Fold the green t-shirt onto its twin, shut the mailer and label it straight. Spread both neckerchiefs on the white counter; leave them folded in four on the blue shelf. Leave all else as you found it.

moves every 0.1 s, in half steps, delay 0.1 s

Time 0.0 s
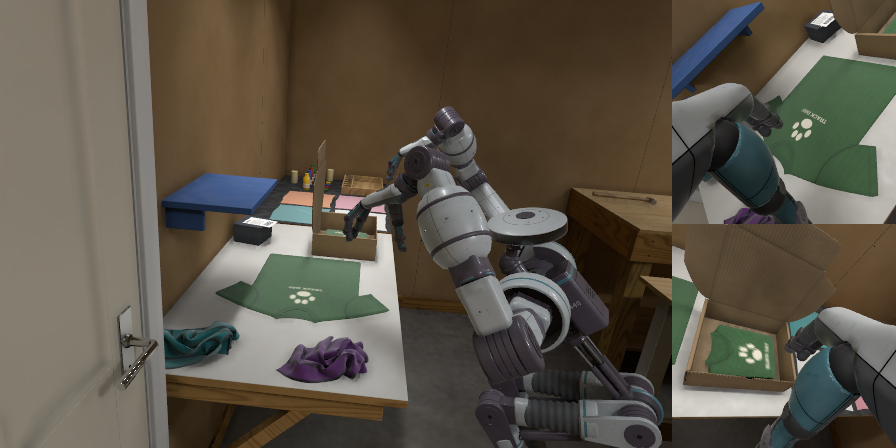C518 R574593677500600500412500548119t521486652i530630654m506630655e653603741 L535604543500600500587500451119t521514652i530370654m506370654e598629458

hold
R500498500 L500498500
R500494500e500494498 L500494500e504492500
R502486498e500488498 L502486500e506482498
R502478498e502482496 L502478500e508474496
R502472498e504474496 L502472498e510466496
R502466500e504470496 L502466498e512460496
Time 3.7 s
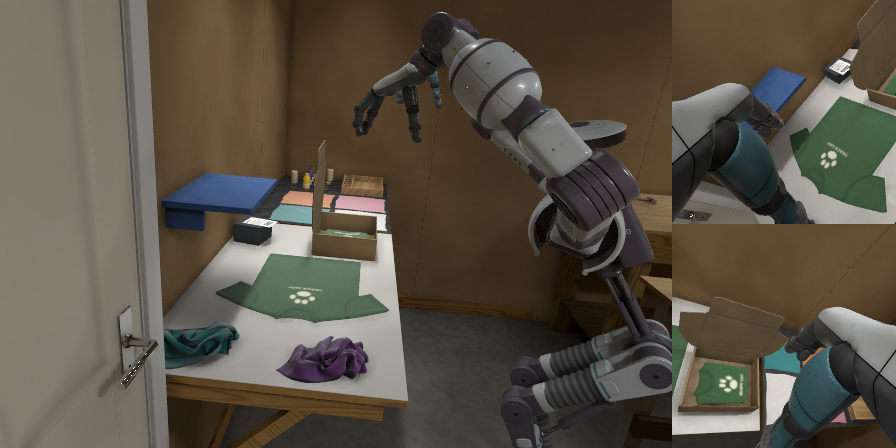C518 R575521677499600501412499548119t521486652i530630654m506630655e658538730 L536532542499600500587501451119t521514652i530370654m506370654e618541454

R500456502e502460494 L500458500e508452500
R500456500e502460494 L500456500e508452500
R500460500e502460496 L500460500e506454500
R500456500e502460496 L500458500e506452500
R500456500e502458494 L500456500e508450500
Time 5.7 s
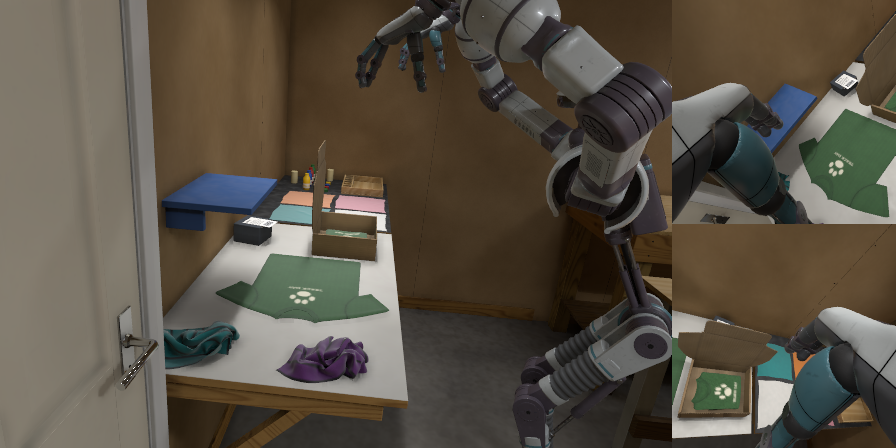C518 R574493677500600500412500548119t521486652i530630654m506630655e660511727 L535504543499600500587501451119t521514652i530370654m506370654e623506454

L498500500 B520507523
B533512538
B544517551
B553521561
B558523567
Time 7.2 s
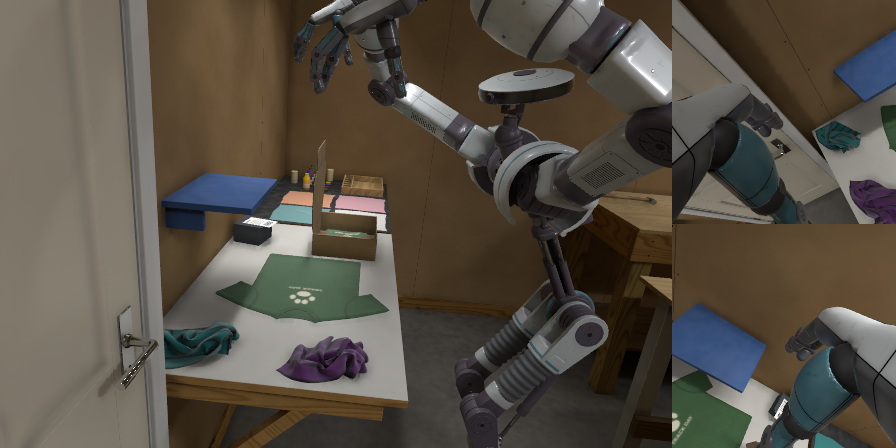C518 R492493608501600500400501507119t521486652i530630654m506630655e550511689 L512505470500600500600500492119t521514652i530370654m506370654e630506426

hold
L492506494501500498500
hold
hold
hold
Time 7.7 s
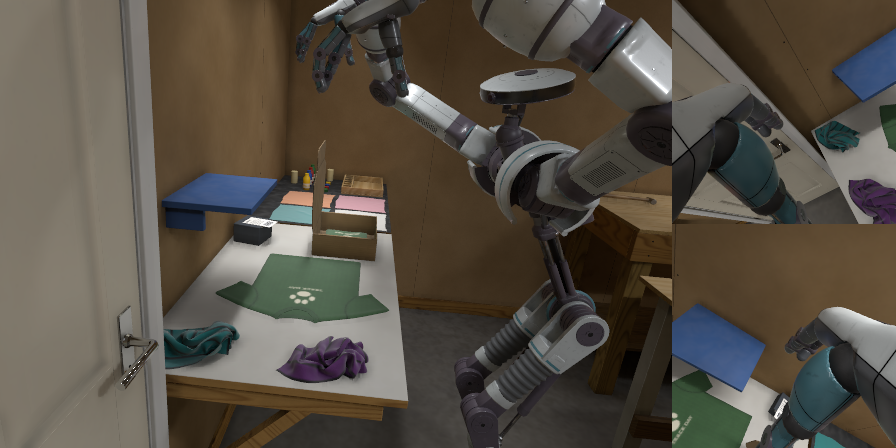C518 R492493608500600500400500507119t521486652i530630654m506630655e550511690 L513505470500600500600500492119t521514652i530370654m506370654e630506427

L505496503
hold
L496502498 E492509
E471533
E442565
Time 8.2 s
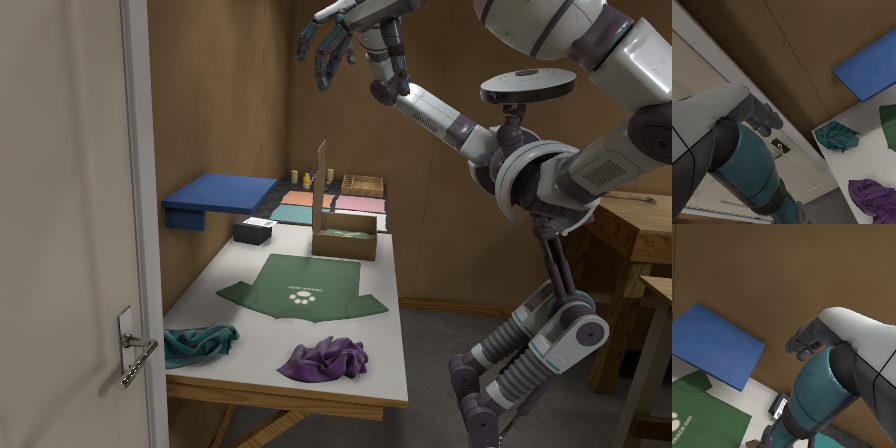C518 R493493609500600500400500507119t521486652i530630654m506630655e550511690 L513504471500600500600500492119t521514652i530370654m506370654e630506427

E416594
E405607
E413598
E438570
hold
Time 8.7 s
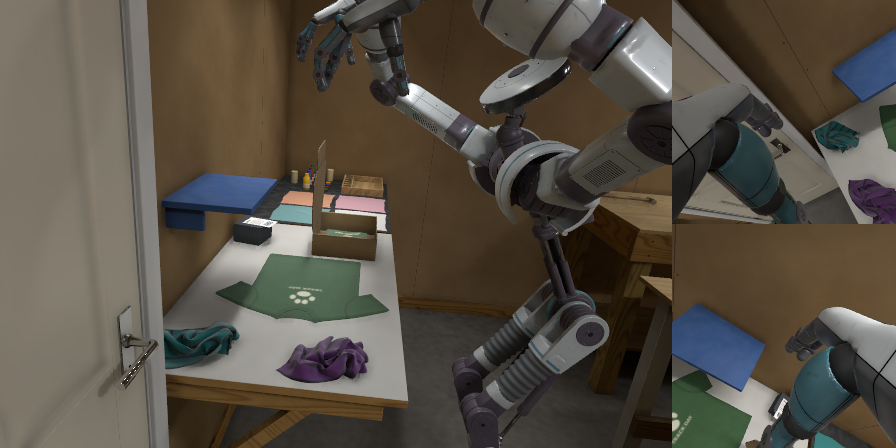C518 R493493609500600500400500507119t521486652i530630654m506630655e550511690 L513504471500600500600500492119t521514652i530370654m506370654e629506427

hold
hold
hold
hold
hold
R504512502t500501500i500499500m500499500e511494515 L499510510t500499500i500501500m500501500
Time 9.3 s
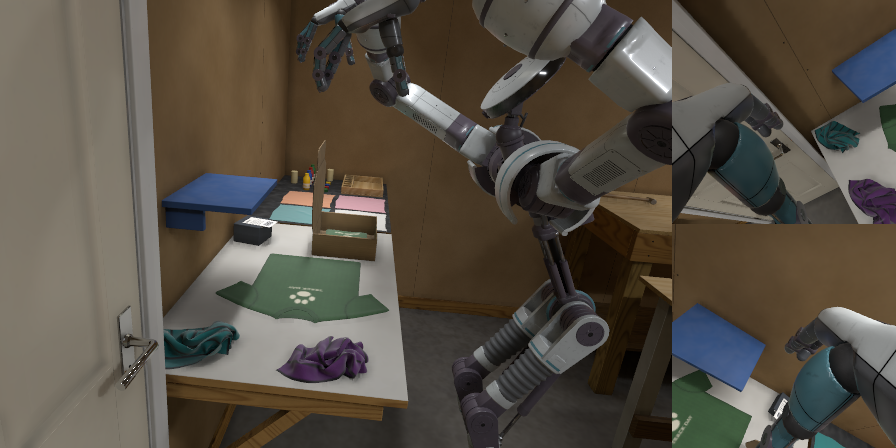C518 R493493609500600500400500507119t521486652i530630654m506630655e550511690 L513504470500600500600500492119t521514652i530370654m506370654e629506427

R510524503t500504501i500496501m500496500e522490528 L498520520t500496501i500504501m500504500
R519532509t500507501i500493501m500493500e527490536 L498528528t500493501i500507501m500508500
R523538510t500509501i500491501m500490500e531492542 L499532534t500491501i500509501m500510500
R525546510t500510500i500490500m500489500e540490551 L497538540t500490500i500510500m500510500
R527558510t500510500i500490500m500489500e546486553 L495548546t500490500i500510500m500510500
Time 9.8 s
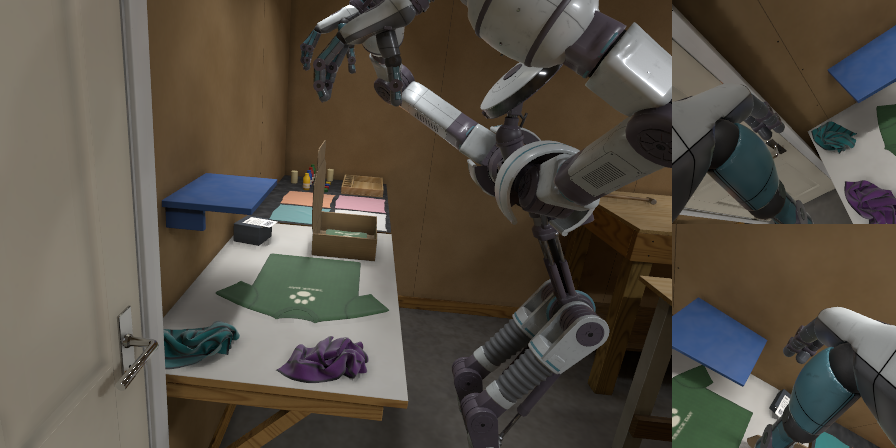C518 R496499610500600500400500507108t522494653i530621655m506623654e555509697 L513509476500600500600500492107t522506653i530379655m506378654e629507426

R531564512t500510500i500490500m500490500e544494553 L494556553t500490500i500510500m500511500
R533572514t500511500i500490500m500490500e530516550 L494562557t500490500i500510500m500511500
R535582515t500511500i500490500m500489500e518536547 L493570563t500489500i500510500m500511500
R535590515t500511500i500490500m500489500e513544545 L491576567t500489500i500510500m500511500
R533594518t500499500i500501500m500499500e513548545 L491584567t500490500i500504500m500505500
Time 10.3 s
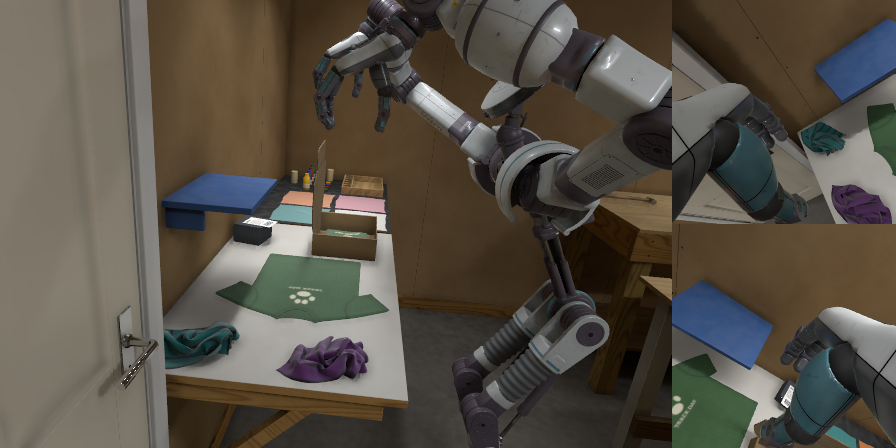C518 R504517613500600500400500507074t522511653i530605655m506606654e564511710 L511525490500600500600500492074t522490653i530395655m506395654e627508426

R533596518t500507500i500496500m500498500e515548543 L493584565t500497500i500504500m500505500
R533596516t500499500i500498500m500498500e515548541 L495586563t500498500i500504500m500504500
R531598516t500504500i500496500m500495500e515548537 L495588561i500502500m500501500
R525596516t499500500m500499500e517546537 L494586559t500491499i500506499m500503499
R521600516t500512499i500492499m500497499e515550533 L494588559t500499500i500501500m500501500
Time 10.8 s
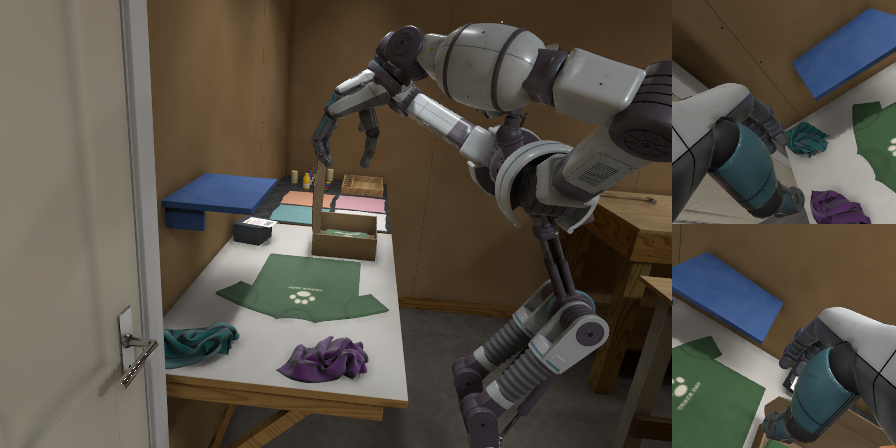C518 R513543617500600500400500507063t522516653i530599655m506599655e568524722 L509547507500600500600500492058t522482653i530403655m506403654e621505428

R517598517t500501500i500498500m500498500e517548533 L496588556t500496500i500504500m500503500
R515598517t500501500i500499500 L496590552t500503500i500499500m500500501
R511596517 L498588548i500499500m500499500
R505596516 L499588544
R501598516 L499590542
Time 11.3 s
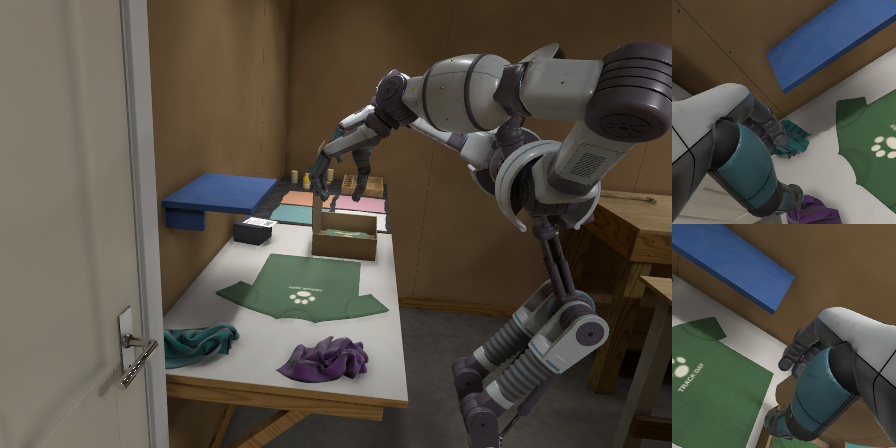C518 R518569621500600500400500507055t521520653i530595655m506596654e572537730 L508571521501600500600499492054t522479653i530405655m506405655e611500433

R501598516 L497592540
R501600516 L499594540
R499600516 L501594538
R499602518 L503596534500498502500
R501602516 L502596532
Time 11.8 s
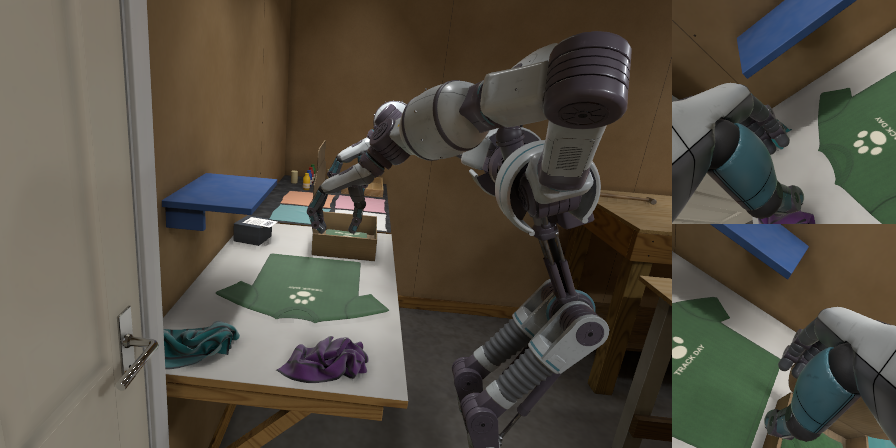C518 R518595626501600500400501507055t521520653i530595655m506596655e576552735 L508595531501600500600499492055t522480653i530405655m506404654e596497440

R499602516e519548515 L502598530
R497600516e519544513 L502598528
R497600516e519548511 L502600526
R497598514e517546509 L502598524
R497592514e514540505 L502592522
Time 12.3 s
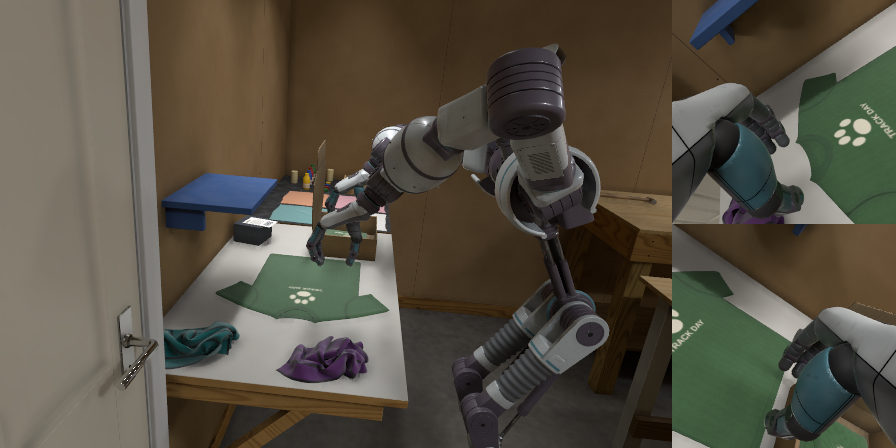C518 R518621630501600500400501507055t521520653i530595655m506596655e580565739 L509621539500600499600499493055t522480653i530405655m506404654e575505447

R495584512e512538505 L501584518
R495574510e510536501 L503576514
R495568510e510532501 L503570512
R497558510e510526501 L501558510
R497552508e506522500 L501552508
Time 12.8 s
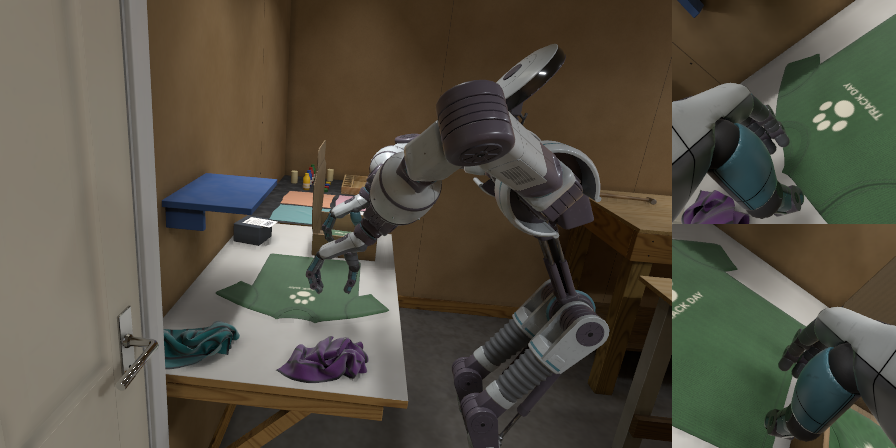C518 R517643633501600500400501507055t521520653i530595655m506596655e583575740 L509643544501600499600499493055t522480653i530405655m506404654e559519453

R496540506 L500542506
R496532504 L500534504
R498518502 L500520502
hold
R500500500
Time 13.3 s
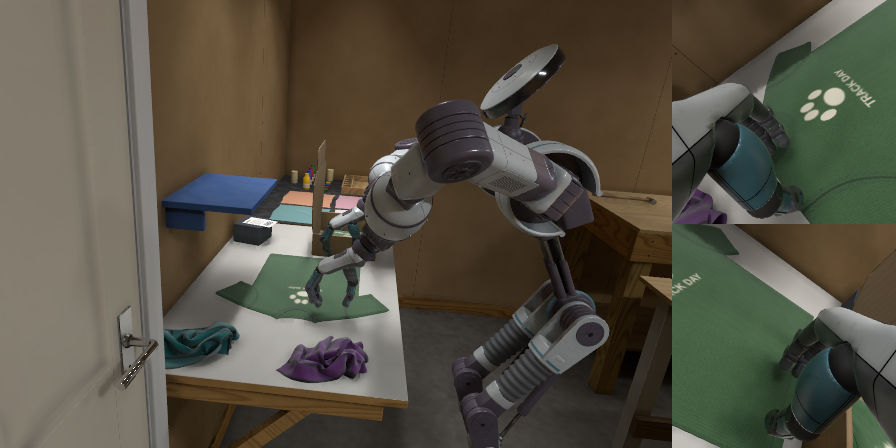C518 R516653635501600500400501507055t521520653i530595655m506596655e584579740 L509653546501600500600499493055t522480653i530405655m506404654e553526455

hold
hold
R500508500 L500506500
R500514500 L500514502
R500520500 L498518504
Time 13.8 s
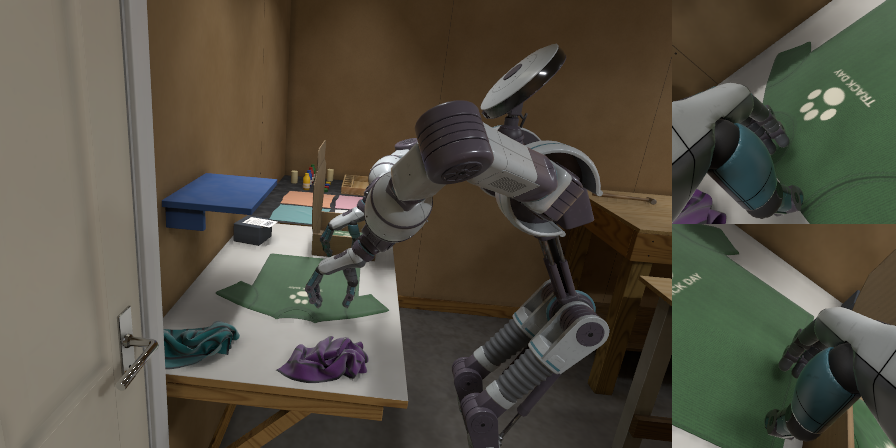C518 R516653635500600500400500507055t521520653i530595655m506596655e584580740 L510653546500600500600500493055t522480653i530405655m506404654e553527455

R498518500 L498518504
R500518500 L500518504
R500518500 L500518504
R500516500 L500512502
R500510500 L500508500
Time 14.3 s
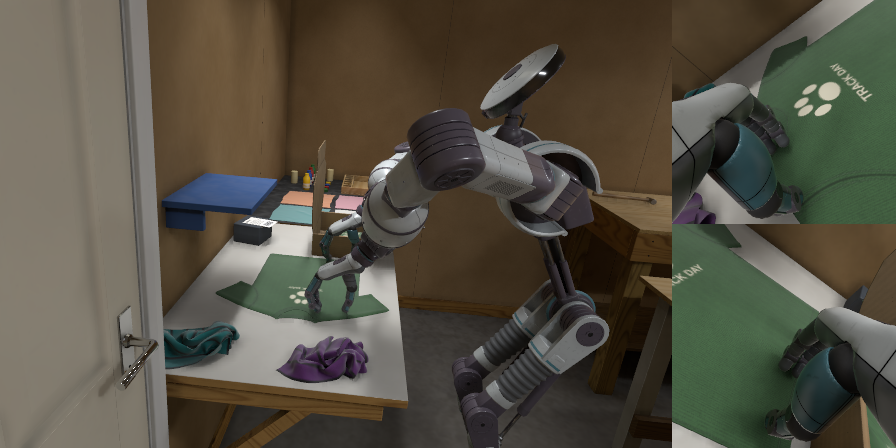C518 R516658635500600500400500507055t521520653i530595655m506596655e584582739 L509658547500600500600500493055t522480653i530405655m506404654e550530456

R500506500 L500506500
R500506500 L500506500
R500506500 L500504500
R500506500 L500504500
R500506500 L500506500
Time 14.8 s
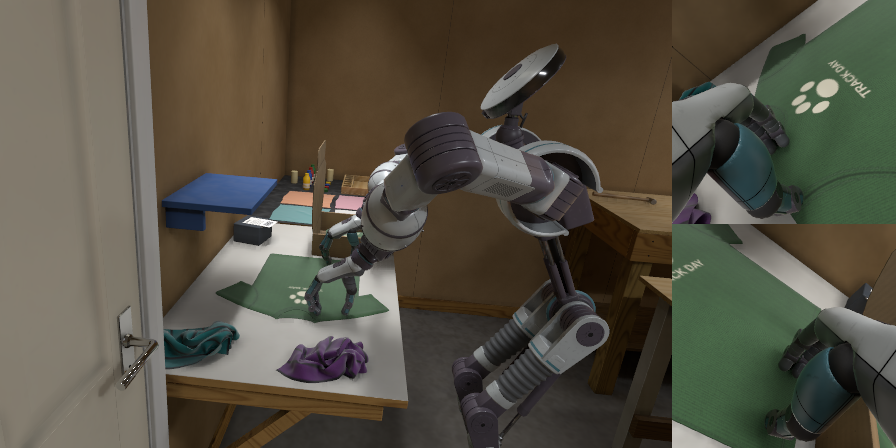C518 R516660635500600500400500507055t521520653i530595655m506596655e584583739 L509660547500600500600500493055t522480653i530405655m506404654e550532457

R500508500 L500506500
L500506500
hold
Ri500501500 Lt500500501
hold
Rm500499500
Li501499500
Rt501501500 Lm500500501
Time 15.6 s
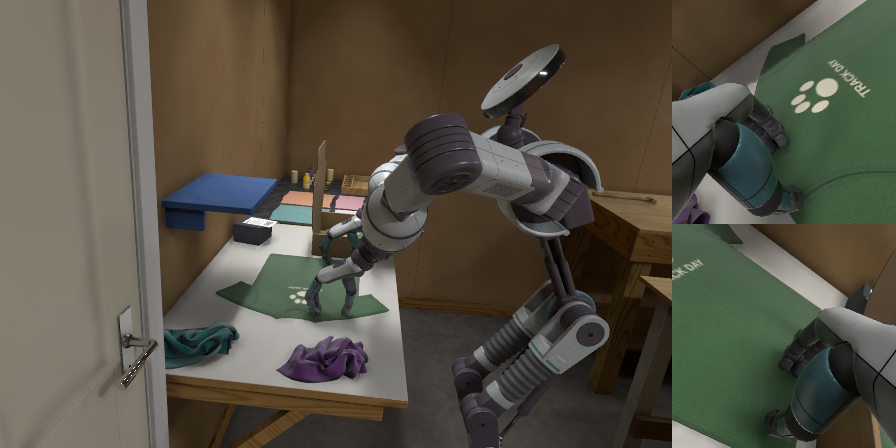C518 R516661635500600500400500507055t521520653i530595655m506596654e584584739 L509660547500600500600500493055t521480654i530405655m506404654e549532457

hold
Ri500499500 Lt500498500i500501500m500501501
Rt500505500i500495500m500496500 Lt500495500i500505500m500504500
Lt500495500m500506500
Ri500495500m500496500 Lt500495500i500505500m500506500
Rt500504500i500495500m500496500 Lt500495500i500505500m500505500
Rt500504500i500495500m500496500 Lt500495500i500505500m500505500
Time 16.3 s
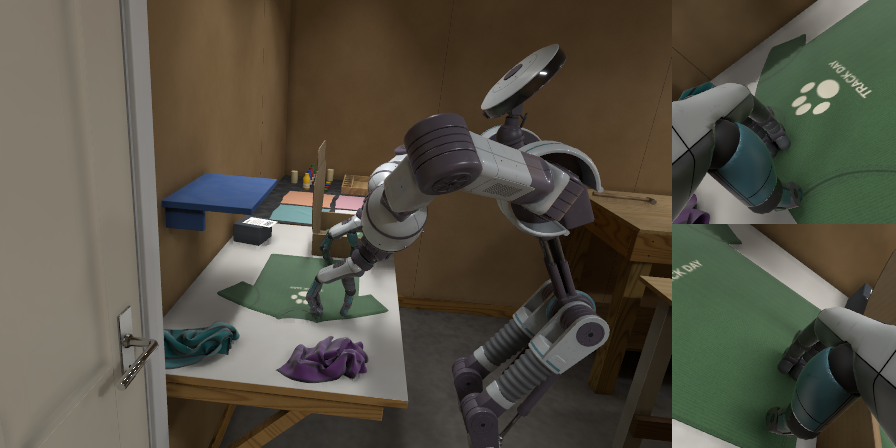C518 R516661635500600500400500507047t521524653i530591655m506591654e584584739 L509660547500600500600500493045t521475654i530410655m506410655e549532457

Rt500504500i500495500m500496500 Lt500494500i500505500m500505500
Rt500504500i500495500m500496500 Lt500494499i500505500m500505500
Rt500505500i500495500m500496500 Lt500494499i500505500m500505500
Ri500495500m500496501 Lt500494500i500505500m500505500
Rt500505500i500495500m500496501 Lt500496500i500505500m500505500
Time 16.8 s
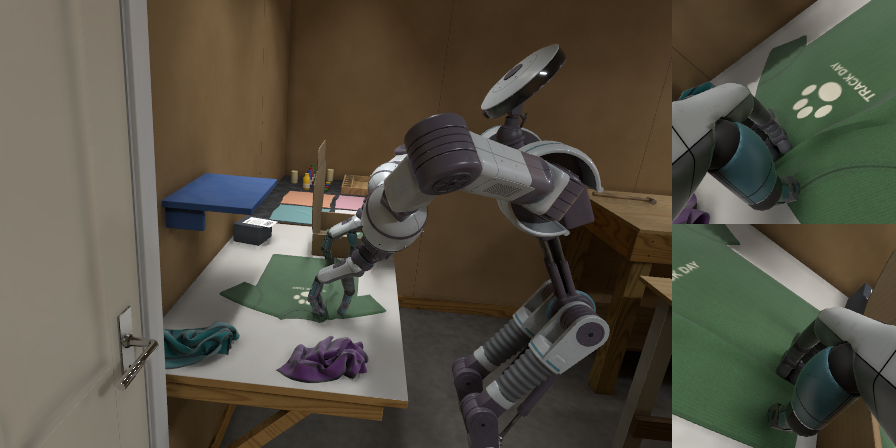C518 R515661635500600500400500507036t521528653i529584655m506585654e584584739 L509660547500600500600500493030t522468653i530417655m506418655e549532457

Rt501505500i500495500m500495500 Lt500496500i500505500m500505500
Rt500505500i500494500m500495500 L500508498t500495500i500505500m500505500
Rt500505500i500494500m500495500 Lt500495500i500505500m500505500
R500506500t500505500i500494500m500495500 Lt500495500i500505500m500505500
Rt500506500i500494500m500495500 L500506500t500494500i500505500m500505500
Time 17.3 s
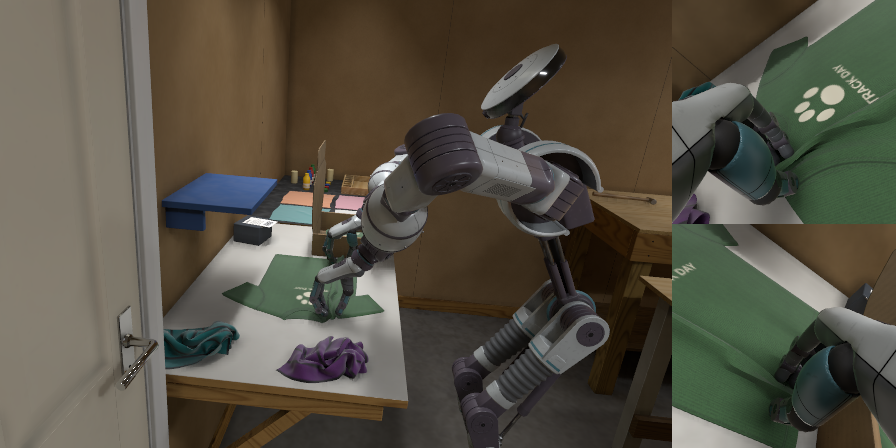C518 R516661635500600500400500507021t521535653i529576655m506577654e584584739 L509660547500600500600500493016t522462654i530425655m506426655e550532457

R500508500t500506500i500494500m500495500 Lt499494500i500505500m500505500
Rt500506500i500494500m500495500 Lt499494500i500505500m500505500
Rt500506500i500494500m500495500 Lt500494500i500506500m500505500
Rt500506500i500493500m500495500 Lt500494500i500506500m500505500
Rt500506500i500493499m500495500 Lt500493499i500507499m500505499
